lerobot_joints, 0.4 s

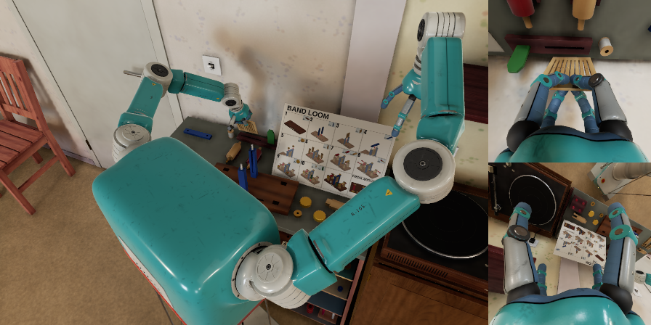R joints 114 49 -74 54 108 -115 -55, 525 -247 555, 0 0 -100, 1 100 0, 126, tips 0 -73 123, 72 0 123, 0 72 123, -72 0 123. L joints 76 64 -100 80 -106 46 -159, 582 437 134, 38 15 -91, -87 41 -29, 5, tips 0 9 122, 9 0 122, 0 -9 121, -9 0 122. Torso joints 520. Base. Camera -191 -486 1125, 44 54 -72, 72 -69 -8
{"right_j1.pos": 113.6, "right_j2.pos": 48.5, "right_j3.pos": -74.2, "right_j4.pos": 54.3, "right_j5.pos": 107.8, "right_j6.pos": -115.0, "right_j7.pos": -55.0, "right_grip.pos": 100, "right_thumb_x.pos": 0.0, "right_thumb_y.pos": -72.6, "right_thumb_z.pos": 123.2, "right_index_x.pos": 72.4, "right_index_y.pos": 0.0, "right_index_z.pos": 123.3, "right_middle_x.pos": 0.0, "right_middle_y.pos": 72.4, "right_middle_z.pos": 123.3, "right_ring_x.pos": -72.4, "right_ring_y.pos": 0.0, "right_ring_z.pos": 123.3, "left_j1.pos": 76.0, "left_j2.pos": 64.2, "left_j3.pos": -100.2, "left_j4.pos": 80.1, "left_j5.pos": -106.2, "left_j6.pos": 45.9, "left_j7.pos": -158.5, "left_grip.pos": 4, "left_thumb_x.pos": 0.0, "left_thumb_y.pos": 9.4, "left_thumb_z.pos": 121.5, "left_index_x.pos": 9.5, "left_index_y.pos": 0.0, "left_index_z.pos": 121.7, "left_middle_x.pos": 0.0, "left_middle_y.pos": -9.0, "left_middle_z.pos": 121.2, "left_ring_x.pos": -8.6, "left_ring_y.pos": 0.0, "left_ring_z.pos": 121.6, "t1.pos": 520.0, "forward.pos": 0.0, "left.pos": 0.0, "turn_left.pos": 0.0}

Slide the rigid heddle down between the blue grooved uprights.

{"right_j1.pos": 113.6, "right_j2.pos": 48.5, "right_j3.pos": -74.2, "right_j4.pos": 54.3, "right_j5.pos": 107.8, "right_j6.pos": -115.0, "right_j7.pos": -55.0, "right_grip.pos": 100, "right_thumb_x.pos": 0.0, "right_thumb_y.pos": -72.5, "right_thumb_z.pos": 123.2, "right_index_x.pos": 72.3, "right_index_y.pos": 0.0, "right_index_z.pos": 123.3, "right_middle_x.pos": 0.0, "right_middle_y.pos": 72.3, "right_middle_z.pos": 123.3, "right_ring_x.pos": -72.3, "right_ring_y.pos": 0.0, "right_ring_z.pos": 123.3, "left_j1.pos": 77.2, "left_j2.pos": 65.4, "left_j3.pos": -99.8, "left_j4.pos": 81.5, "left_j5.pos": -105.5, "left_j6.pos": 47.2, "left_j7.pos": -158.9, "left_grip.pos": 0, "left_thumb_x.pos": 0.0, "left_thumb_y.pos": -6.3, "left_thumb_z.pos": 111.4, "left_index_x.pos": -14.8, "left_index_y.pos": 0.0, "left_index_z.pos": 104.0, "left_middle_x.pos": 0.0, "left_middle_y.pos": 13.4, "left_middle_z.pos": 104.6, "left_ring_x.pos": 15.3, "left_ring_y.pos": 0.0, "left_ring_z.pos": 103.5, "t1.pos": 520.0, "forward.pos": 0.0, "left.pos": 0.0, "turn_left.pos": 0.0}
